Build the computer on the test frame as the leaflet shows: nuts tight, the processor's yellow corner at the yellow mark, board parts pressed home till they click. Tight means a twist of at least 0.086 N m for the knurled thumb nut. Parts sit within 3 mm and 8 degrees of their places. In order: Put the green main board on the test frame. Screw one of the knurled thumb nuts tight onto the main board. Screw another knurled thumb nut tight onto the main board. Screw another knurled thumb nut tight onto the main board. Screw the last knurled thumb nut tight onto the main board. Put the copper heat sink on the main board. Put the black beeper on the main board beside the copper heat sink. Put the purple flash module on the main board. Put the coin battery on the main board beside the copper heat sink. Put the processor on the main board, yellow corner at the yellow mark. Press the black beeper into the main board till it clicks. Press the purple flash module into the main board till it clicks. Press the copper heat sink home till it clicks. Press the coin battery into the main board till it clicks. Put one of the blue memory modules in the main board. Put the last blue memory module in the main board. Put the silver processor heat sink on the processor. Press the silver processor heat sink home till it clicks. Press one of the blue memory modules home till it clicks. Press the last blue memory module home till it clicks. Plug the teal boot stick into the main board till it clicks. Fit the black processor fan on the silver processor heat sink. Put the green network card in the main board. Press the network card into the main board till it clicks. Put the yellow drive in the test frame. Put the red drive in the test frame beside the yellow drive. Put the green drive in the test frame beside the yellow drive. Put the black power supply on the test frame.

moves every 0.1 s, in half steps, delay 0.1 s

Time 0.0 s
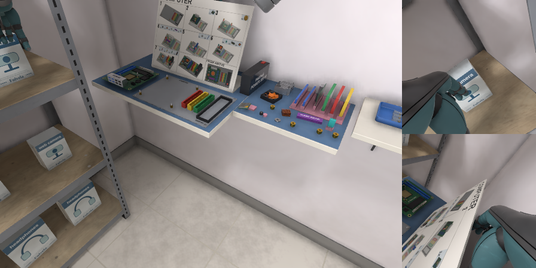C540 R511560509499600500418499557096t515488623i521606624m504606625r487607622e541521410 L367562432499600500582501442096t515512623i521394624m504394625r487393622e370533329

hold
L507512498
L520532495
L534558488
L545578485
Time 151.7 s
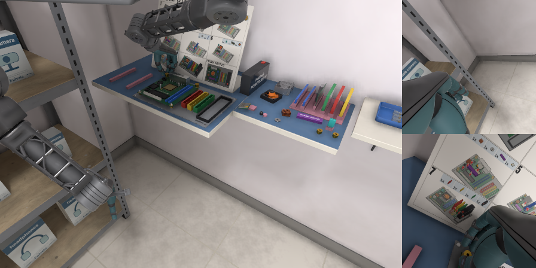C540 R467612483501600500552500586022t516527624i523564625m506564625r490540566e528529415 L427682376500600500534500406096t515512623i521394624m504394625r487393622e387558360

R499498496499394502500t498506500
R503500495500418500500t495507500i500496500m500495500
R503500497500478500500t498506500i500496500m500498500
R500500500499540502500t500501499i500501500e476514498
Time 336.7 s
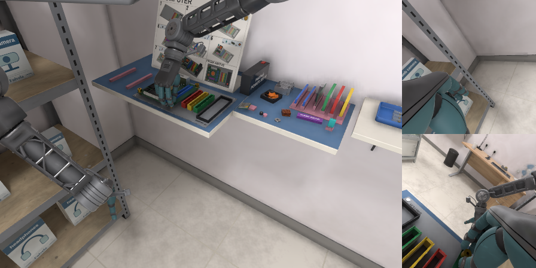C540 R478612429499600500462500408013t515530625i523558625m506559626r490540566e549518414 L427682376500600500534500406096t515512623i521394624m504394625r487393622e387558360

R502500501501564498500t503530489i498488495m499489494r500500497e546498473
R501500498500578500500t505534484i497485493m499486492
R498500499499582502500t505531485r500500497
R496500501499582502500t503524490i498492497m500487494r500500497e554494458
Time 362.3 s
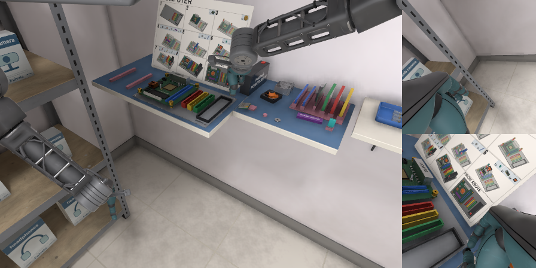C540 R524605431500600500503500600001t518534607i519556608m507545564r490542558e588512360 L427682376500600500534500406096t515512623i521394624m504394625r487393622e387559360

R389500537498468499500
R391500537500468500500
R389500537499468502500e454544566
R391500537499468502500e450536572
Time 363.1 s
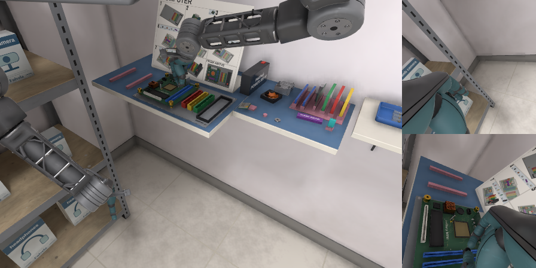C540 R478605447501600499458501591001t518534607i519556608m507545564r490542558e566530387 L427682376500600500534500406096t515512623i521394624m504394625r487393622e387558360

R393500538500468500500
R402506534500472500500
R414514527499476502500
R439524519499482502500
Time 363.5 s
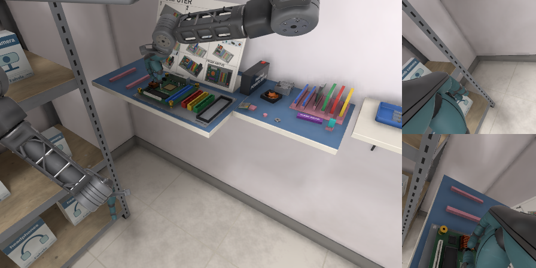C540 R457606454502600499440502580001t518534607i519556608m507545564r490542558e552532400 L427682376500600500534500406096t515512623i521394624m504394625r487393622e387558360

R463532513500488500500
R484530506
R496520501
R502510501
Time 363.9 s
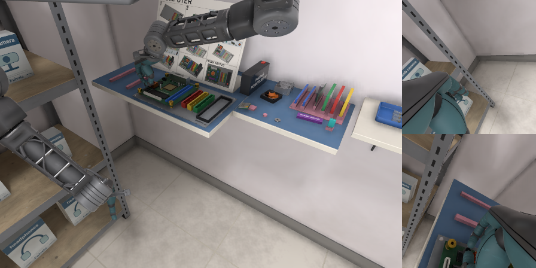C540 R452612456502600499436502576001t518534607i519556608m507545564r490542558e546534402 L427682376500600500534500406096t515512623i521394624m504394625r487393622e387558360

R502504501
hold
hold
R502504499
R502510499499500502500
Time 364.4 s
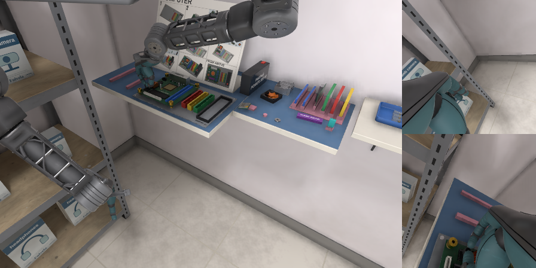C540 R452612456502600499436502577001t518534607i519556608m507545564r490542558e546534402 L427682376500600500534500406096t515512623i521394624m504394625r487393622e387558360

R502514499
R501514498
R498510499
hold
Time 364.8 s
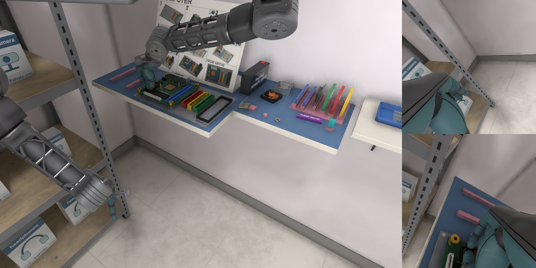C540 R452615456501600499436501577001t518534607i519556608m507545564r490542558e545535401 L427682376500600500534500406096t515512623i521394624m504394625r487393622e387558360

R501502498
hold
Rt500503499i500497499
Rt500501500i500499500
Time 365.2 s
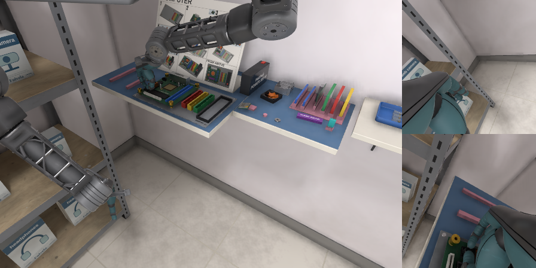C540 R452615456501600499436501577001t517534606i519556608m507545564r490542558e545535401 L427682376500600500534500406096t515512623i521394624m504394625r487393622e387558360

Rt500499500i500501500
Rt500496501i499503500
Rt500494501i499505500
R500500500t500496500
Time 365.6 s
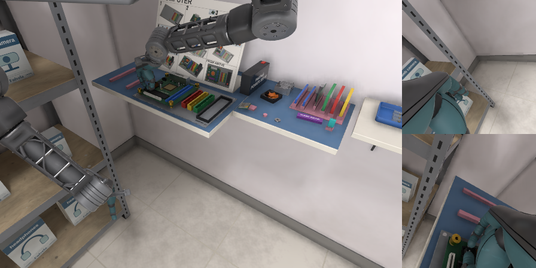C540 R452615456501600499436501577006t517531607i518559608m507545564r490542558e545535401 L427682376500600500534500406096t515512623i521394624m504394625r487393622e387558360

Rt500499499i499504499m500500502r500499502
Rm500499505r500499505
Ri500502500m500500506r500499506
Rt500501500m500500506r500499505
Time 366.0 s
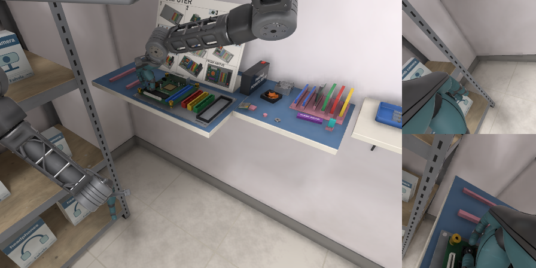C540 R452615456501600499436501577008t517530606i518563607m507544569r490541562e545535401 L427682376500600500534500406096t515512623i521394624m504394625r487393622e387558360

R500498500m500500505r500500504
R500488500e504492507
R500478500
R500470500m500500501
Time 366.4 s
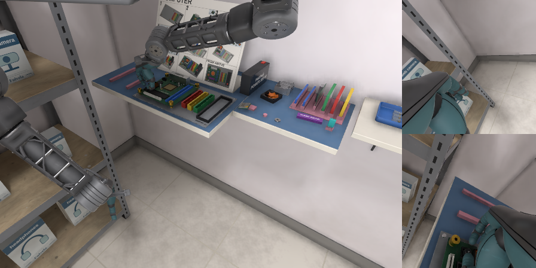C540 R452613456501600499436501576008t517531606i518563608m507544573r490541566e546534402 L427682376500600500534500406096t515512623i521394624m504394625r487393622e387558360

R500470500
R500478500
hold
hold
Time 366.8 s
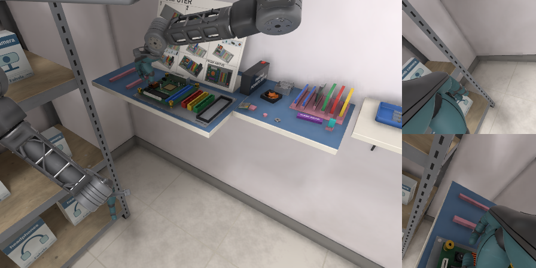C540 R452608456501600499436501577008t517531606i518563608m507544574r490541566e547532403 L427682376500600500534500406096t515512623i521394624m504394625r487393622e387558360

hold
R509492496500502500500t500492500i499507500
R524486494500506500500
R549482486500512500500
R570484479500516500500
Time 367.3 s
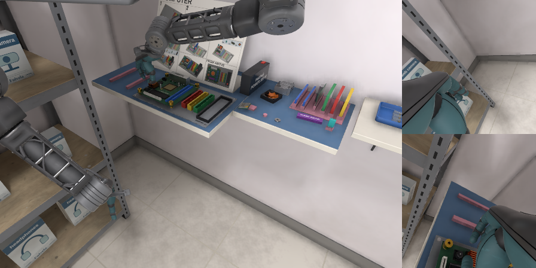C540 R456606455501600499438501578017t517524606i517569608m507544574r490541566e552532400 L427682376500600500534500406096t515512623i521394624m504394625r487393622e387558360

R590490474500520500500e569486452
R601498471500524500500e572482445
R605500470500526500500e570480438
R604500467500524500500e565478434
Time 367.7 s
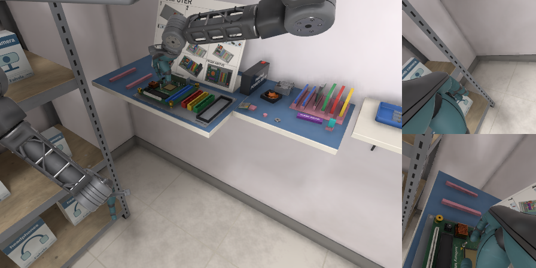C540 R474605449500600499451501587019t517523606i517570608m507544574r490541566e567528388 L427682376500600500534500406096t515512623i521394624m504394625r487393622e387558360

R603500469500524500500e560472435
R605502470501524498500e556468436
R605502470501524498500e552464437
R603500469500526500500e547460438
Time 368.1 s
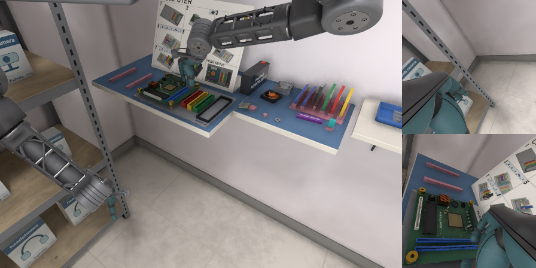C540 R496605443501600499467501594019t517523606i517570608m507544574r490541566e579522375 L427682376500600500534500406096t515512623i521394624m504394625r487393622e387558360

R603500469500526500500e545456439
R603500469500524500500e540452442
R606502468500524500500e535450445
R605500470500524500500e530448448
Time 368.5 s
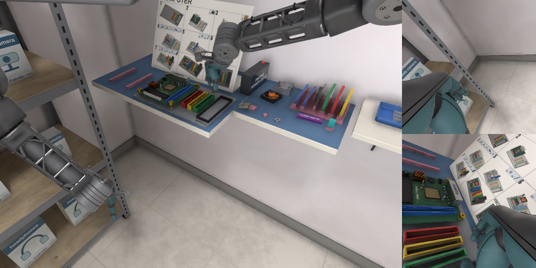C540 R518605436500600499484501599019t517523606i517570608m507544574r490541566e587512362 L427682376500600500534500406096t515512623i521394624m504394625r487393622e387558360

R605500470500526500500e527446453
R603500469500524500500
R604500467500524500500
R604500467501526498500
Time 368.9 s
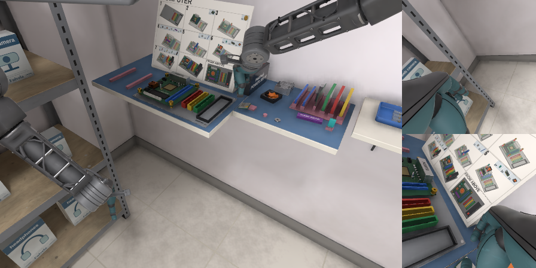C540 R540605430500600500502500600019t517523606i517570608m507544574r490541566e592501353 L427682376500600500534500406096t515512623i521394624m504394625r487393622e387558360

R605500470501526498500
R605500470500524500500
R605500470500524500500
R604500467500524500500
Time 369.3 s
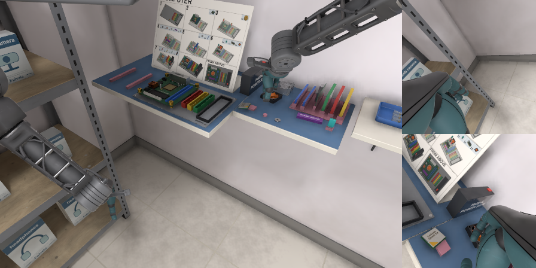C540 R561604423500600500520500598019t517523606i517570608m507544574r490541566e594490347 L427682376500600500534500406096t515512623i521394624m504394625r487393622e387558360

R601500469500524500500
R601502469500524500500
R594510473501524498500
R581518476501520498500
